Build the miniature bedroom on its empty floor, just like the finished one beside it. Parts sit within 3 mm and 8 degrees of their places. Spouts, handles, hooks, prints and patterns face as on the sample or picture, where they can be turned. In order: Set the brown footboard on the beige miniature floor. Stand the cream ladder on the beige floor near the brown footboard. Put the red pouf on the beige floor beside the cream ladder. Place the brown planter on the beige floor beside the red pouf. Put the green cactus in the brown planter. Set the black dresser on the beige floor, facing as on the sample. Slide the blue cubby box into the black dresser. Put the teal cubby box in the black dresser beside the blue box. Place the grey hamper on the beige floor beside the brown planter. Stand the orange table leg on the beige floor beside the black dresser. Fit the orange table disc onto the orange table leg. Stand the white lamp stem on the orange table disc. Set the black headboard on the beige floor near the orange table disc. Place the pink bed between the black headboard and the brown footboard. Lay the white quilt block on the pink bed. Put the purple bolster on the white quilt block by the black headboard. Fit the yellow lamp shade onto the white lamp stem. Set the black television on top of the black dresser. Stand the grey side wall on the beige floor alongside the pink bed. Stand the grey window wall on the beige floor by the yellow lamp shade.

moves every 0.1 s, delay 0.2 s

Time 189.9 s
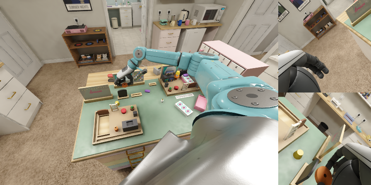C547 R475605361500600501404500472018t517524606i517569608m506544564e563555342 L384584245500600501538500408059t515491625i524416625m507416625e392536149 E458547

R496498461499481500500
R496501461500481499500
R496501461500482499500
R496500461499482500500
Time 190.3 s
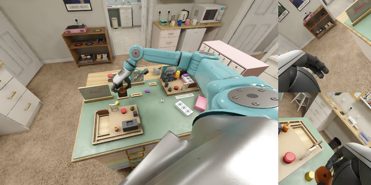C547 R474604346500600501414501449018t517524606i517569608m506544564e562556342 L384584245500600501538500408059t515491625i524416625m507416625e392536149 E458547

R497500462499481500500
R496501462500481500500e488502502
R496503461500481500500
R496503461499481500500
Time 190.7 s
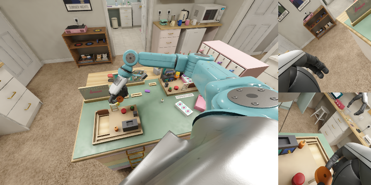C547 R473604328500600501434501425018t517524606i517569608m506544564e557558343 L384584245500600501538500408059t515491625i524416625m507416625e392536149 E458547

R497505461499482499500
R496506463500483500500
R497508467500484500500
R497510471499486500500
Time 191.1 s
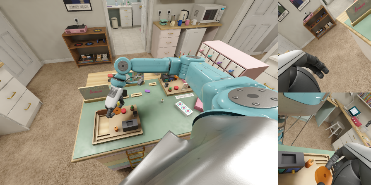C547 R471606313500600501453501412018t517524606i517569608m506544564e550561343 L384584245500600500538500408059t515491625i524416625m507416625e392536149 E458547

R498514477499488500500
R499515484500492500500
R499515492500496500500
R499510497500499500500
